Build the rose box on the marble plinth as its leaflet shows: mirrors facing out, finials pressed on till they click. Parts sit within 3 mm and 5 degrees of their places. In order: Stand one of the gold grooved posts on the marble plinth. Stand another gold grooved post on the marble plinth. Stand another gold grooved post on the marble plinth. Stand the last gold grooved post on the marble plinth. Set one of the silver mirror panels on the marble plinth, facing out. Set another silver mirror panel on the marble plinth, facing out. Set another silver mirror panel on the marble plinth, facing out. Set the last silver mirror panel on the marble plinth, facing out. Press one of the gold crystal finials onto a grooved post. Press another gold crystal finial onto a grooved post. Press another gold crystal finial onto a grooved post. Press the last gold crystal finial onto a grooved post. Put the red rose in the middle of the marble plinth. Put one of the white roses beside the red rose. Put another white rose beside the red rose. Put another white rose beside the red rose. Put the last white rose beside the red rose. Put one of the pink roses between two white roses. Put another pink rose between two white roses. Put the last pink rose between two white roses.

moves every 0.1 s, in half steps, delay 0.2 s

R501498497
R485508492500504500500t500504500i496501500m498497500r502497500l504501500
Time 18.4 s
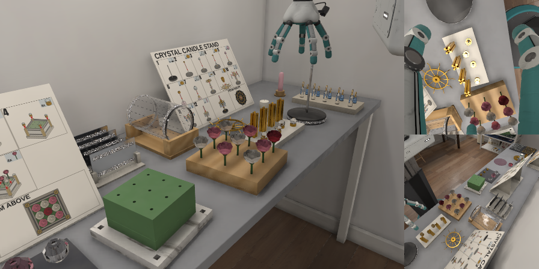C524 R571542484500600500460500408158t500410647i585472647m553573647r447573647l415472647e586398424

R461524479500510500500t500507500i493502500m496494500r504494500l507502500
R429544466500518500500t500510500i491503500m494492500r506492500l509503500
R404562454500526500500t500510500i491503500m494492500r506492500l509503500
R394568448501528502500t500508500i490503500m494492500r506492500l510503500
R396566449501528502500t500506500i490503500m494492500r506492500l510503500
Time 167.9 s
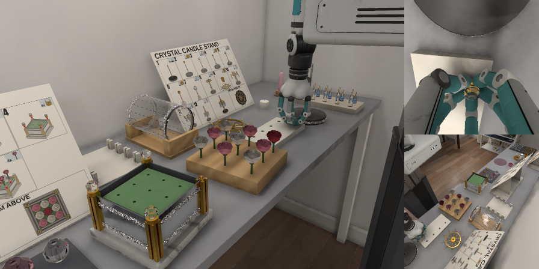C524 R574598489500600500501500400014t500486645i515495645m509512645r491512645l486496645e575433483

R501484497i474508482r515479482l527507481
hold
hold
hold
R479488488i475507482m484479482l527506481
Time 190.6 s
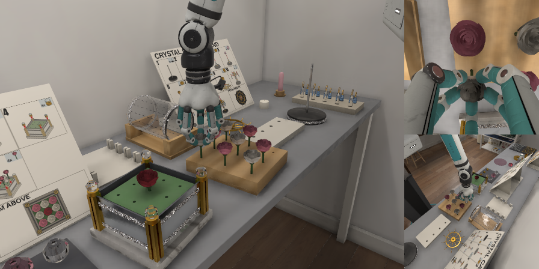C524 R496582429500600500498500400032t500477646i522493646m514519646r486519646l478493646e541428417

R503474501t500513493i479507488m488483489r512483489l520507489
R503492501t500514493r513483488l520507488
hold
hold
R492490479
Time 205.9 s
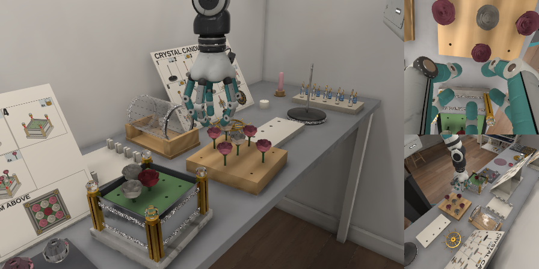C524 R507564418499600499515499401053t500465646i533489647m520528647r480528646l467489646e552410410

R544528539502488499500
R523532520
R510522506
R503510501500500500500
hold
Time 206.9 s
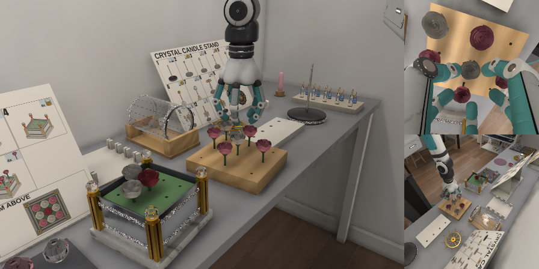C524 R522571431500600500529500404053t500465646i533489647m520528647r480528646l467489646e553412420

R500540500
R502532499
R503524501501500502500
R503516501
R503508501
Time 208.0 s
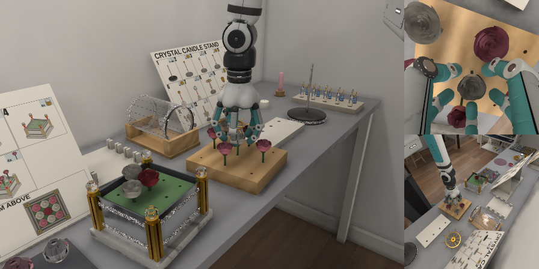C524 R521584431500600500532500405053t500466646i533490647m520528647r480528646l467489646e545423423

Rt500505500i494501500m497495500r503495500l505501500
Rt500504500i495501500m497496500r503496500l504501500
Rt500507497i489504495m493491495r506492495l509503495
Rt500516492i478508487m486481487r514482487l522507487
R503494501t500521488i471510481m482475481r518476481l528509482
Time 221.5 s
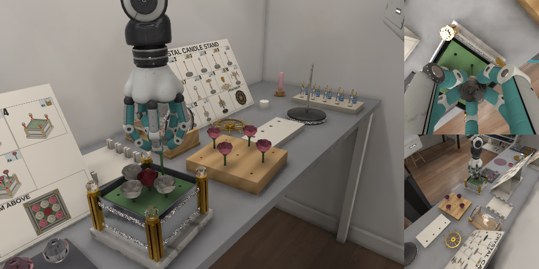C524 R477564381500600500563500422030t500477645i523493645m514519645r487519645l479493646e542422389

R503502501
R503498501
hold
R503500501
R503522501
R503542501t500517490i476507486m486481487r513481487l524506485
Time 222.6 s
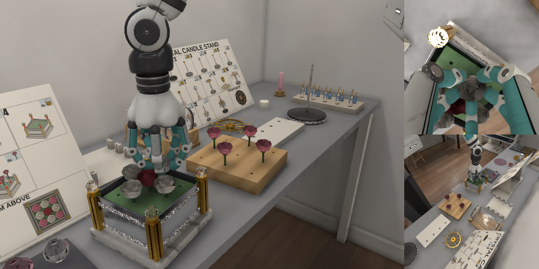C524 R477575381501600500563500422034t500475646i524493646m515520646r486520646l477493647e538430389

Rt500498499i502499499m501502499r499502499l498499499
Rt500496499i504499499m502503499r497503499l496499499
Rt500496500
Rt500498500i502499500r499502500l498499500
Rr499501501
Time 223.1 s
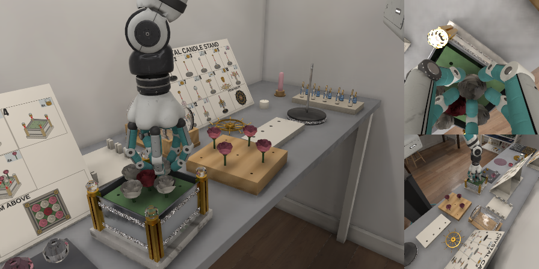C524 R477575381500600500563500422040t500472645i527492645m517523645r484522645l474492645e537430389

hold
Rt500501500
R503496501
R503474501
R503448501t500498501i501500501m501501501r498501501l497499501
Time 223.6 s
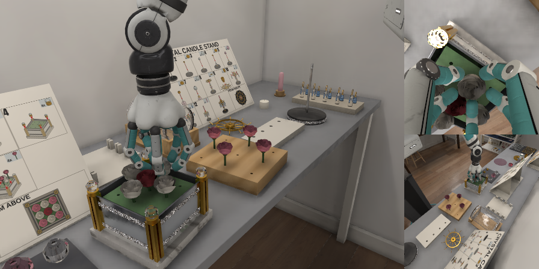C524 R477575381500600500563500422042t500471645i528491645m518524645r484524645l473491645e537430389

R507442505500498500500t500495501i504499501m502503501r497504501l495498501
R516454514500496500500t500495501i504498501m503504501l495498501
R528472531500492500500t500496501l496499501
R544490548500486500500r499502500
R564500566500478500500r499501500
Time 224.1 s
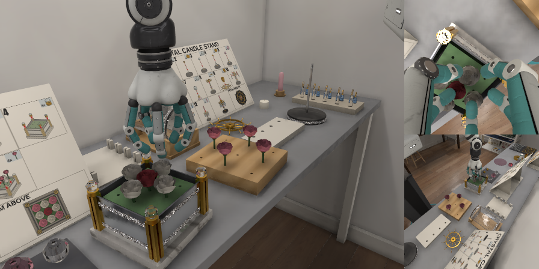C524 R479564383500600500564500423050t500467646i532490646m520527646r481527647l469490646e542422390

R579498584500472500500i501500500
R585496592500472500500
R585496590500472500500
R577498580500474500500
R567500567502478499500
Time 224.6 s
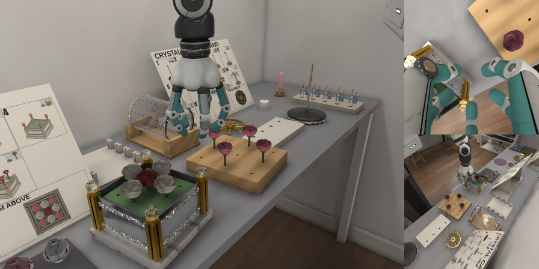C524 R498564403500600500580500440053t500466647i533489646m521528646r480528647l467489647e548413400

R550512551502484499500
R533528535502488499500
R518530518
R507522505500498500500
R503510501
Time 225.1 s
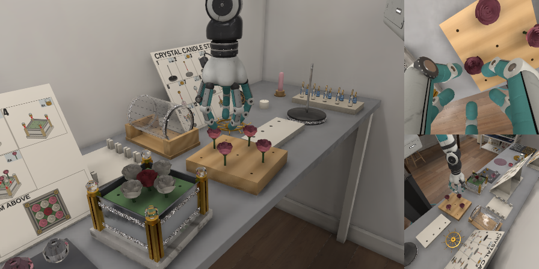C524 R511568417500600500589500454053t500466647i533489646m521528646r480528647l467489647e552411410

hold
hold
R504514503
R504530503
R501540502
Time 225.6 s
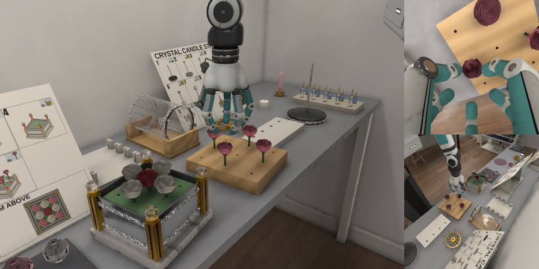C524 R511570418500600500589500454053t500466647i533489646m521528646r480528647l467489647e550413411

R501542502500500500500
R504538500
R503532501
R503524501
R503518501
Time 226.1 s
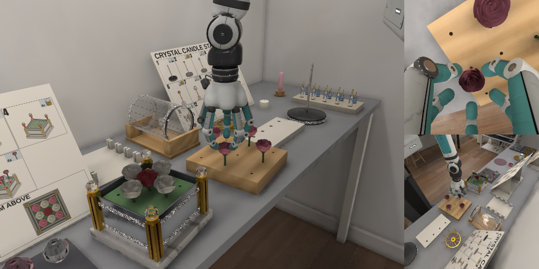C524 R511581418500600500589500454053t500466647i533489646m521528646r480528647l467489647e544421412

R503508501
hold
hold
Rt500502500i499500500m499499500r501499500l502501500
Rt500505500i495501500m497496500r503496500l506502500
Rt500508500i492502500m495494500r505493500l509503500
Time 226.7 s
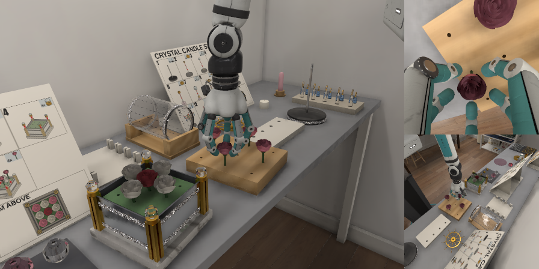C524 R512584418500600500589500454053t500466647i533489646m521528646r480528647l467489647e541424412

Rt500505500i490503500m494492500r506492500l506502500
Rt500505500i495502500m497496500r503496500l506502500
Rt500504500i495502500m497496500r503496500
Rt500507497i492503496m495493496r505492496l510503495
Rt500515492i479507488m487482488r513482488l522507487
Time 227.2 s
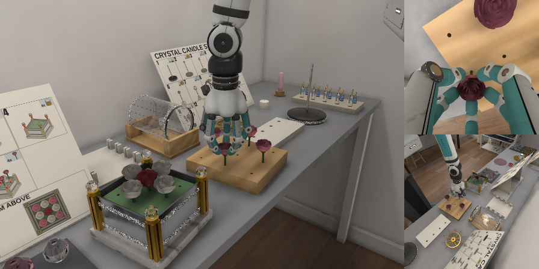C524 R511584418500600500589500454036t500474647i525492647m515521647r485521647l476492647e541424412

R503494501t500520488i472509481m483477482r517476481l529509481
R503466501t500517490i475508484m485479484r515479484l526508484
R503440501t500519489i473508482m484478483r516477482l527509482
R503438501t500520488i471509481m483476481r518476481l529509480
R503452501t500522487i469509479m482474480r519474479l531510478
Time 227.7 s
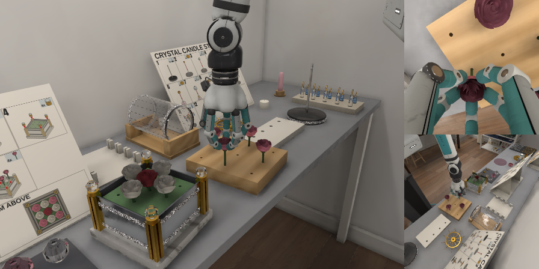C524 R511580418500600500589500454031t500477645i522493645m514519645r486519645l478493646e543422412

R503472501t500522486i469510478m481474479r519474478l532510477
Rt500523486i468510477m481474478
hold
Ri467509477m481473478r520473477l533511477
R501496497
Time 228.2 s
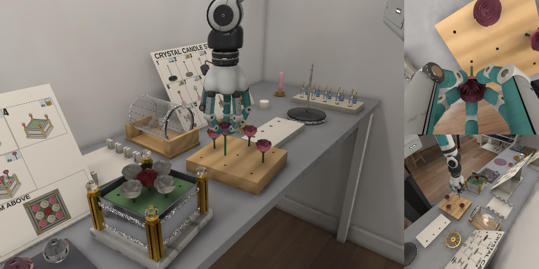C524 R511571418500600500589500454030t500477645i522493645m513519645r487519645l478493645e549414411

R486488485
R464478469
R442466446500498500500
R426456432
R418452424500496500500
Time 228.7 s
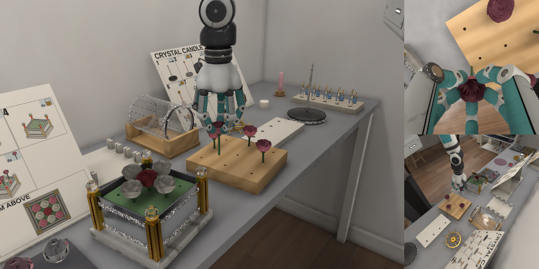C524 R506568413500600500589500454030t500477645i522493645m514519645r487519645l478493645e549413408

R414450422
R414452422498498501500
R414454420498498501500
R414460420498496501500
R414468420
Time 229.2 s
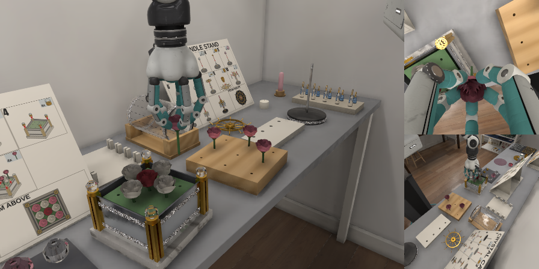C524 R482556392500600500590500457030t500477645i522493645m514519645r487519645l478493645e548414396

R421480425
R432492435500498500500
R449512451
R466530468
R484542486
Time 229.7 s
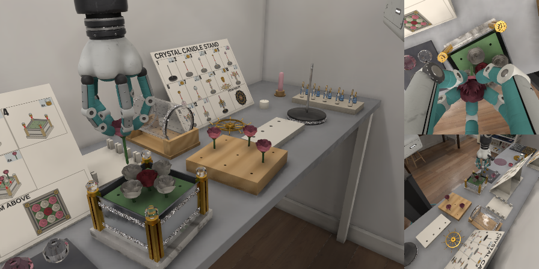C524 R461551372501600501591499459030t500477645i522493645m514519645r487519645l478494645e541424386

R496542497
R504526503
hold
hold
hold
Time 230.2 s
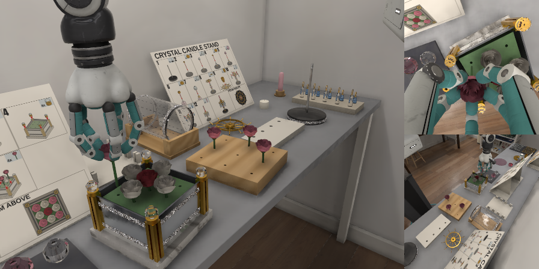C524 R457560369501600500591499459030t500477645i522493645m514519645r487519645l478494645e536434384

R501512502
R499526503l532509477
R501528502
R503518501
R503506501
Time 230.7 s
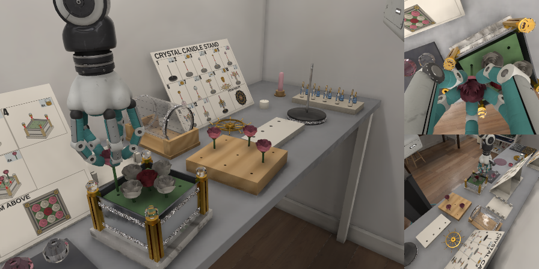C524 R457564369501600500591499459030t500477645i522493645m514519645r487519645l478493645e535436384

hold
hold
R503518501
R503536501t500518490i474508483m485478484r516478484l526508484
R503536501t500506497i490503496m494492496r506492496l509503496
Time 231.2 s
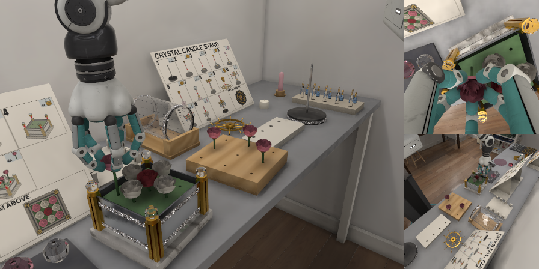C524 R457566369500600500591500459030t500477645i522493645m514519645r487519645l478493645e535438384

R503522501t500499500i500500501m500500501r500500501l500500501
R503510501i501500500m500501500r500501500l499500500
Rm500500499r500500499
Rt500500499i500500499m500500499r500500499l500500499
Rt500498499i502499499m501501499r499502499l498499499
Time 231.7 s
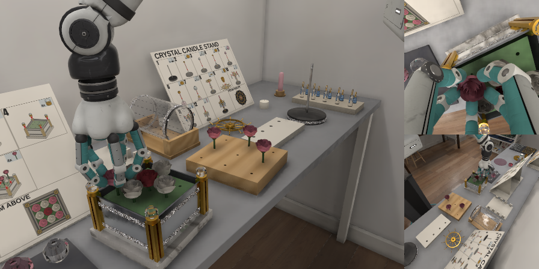C524 R457573369501600500591500459035t500475646i524492646m515521646r486520646l476493646e533443383

Rt500496499i503499499m502503499r498503499l496499499
Rt500496500i504499500r498503500
Rt500499500i502499500m501502500r499502500l498499500
hold
hold
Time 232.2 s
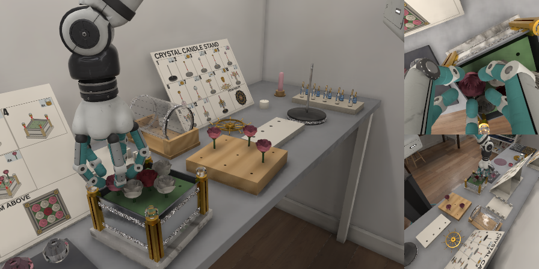C524 R457573369500600500591500459042t500471645i527491645m517523645r484523645l473492645e533443383

R503476501
R503448501t500499501i502500501m501501501r499501501l499500501
R510438511t500495501i504499501m503503501r497504501l495498501
R522450527500502500500t500495501i505499501m503504501r496504501l495498501
R536470554500506500500t500496501i504499501
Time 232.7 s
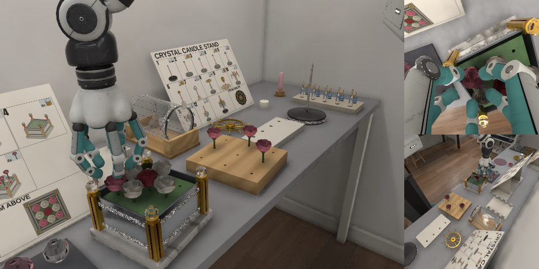C524 R457567369500600500591500459043t500471645i528491646m517524645r483524646l472491646e534440383

R552488577500508500500t500498501
R565498595500510500500
R571500603500510500500t500499500l499500500
R574500609500510500500
R575502610500512500500
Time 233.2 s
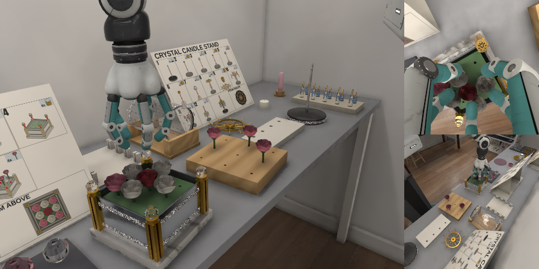C524 R469562388500600500588500453053t500466647i533490647m520528646r480528646l468489646e539426392

R575502610500512500500
R574500609502510499500
R576500608502510499500
R574502609500512500500
R568502600500512500500
